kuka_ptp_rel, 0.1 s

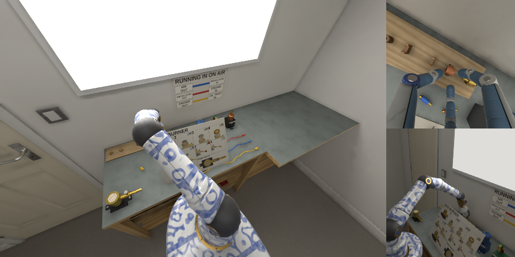R joints -30 56 -35 79 41 39 74, 686 87 65, 31 0 -95, -1 -100 0, 34, tips 0 -25 146, 21 13 146, -22 12 147. Torso joints 583. Base. Camera 14 118 759, 64 -29 -71, -42 -91 0

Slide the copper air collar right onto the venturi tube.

PTP_REL {A1 0.21, A2 0.37, A3 0.13, A4 -0.34, A5 0.08, A6 -0.05, A7 -0.02}
GRIP(33.5)
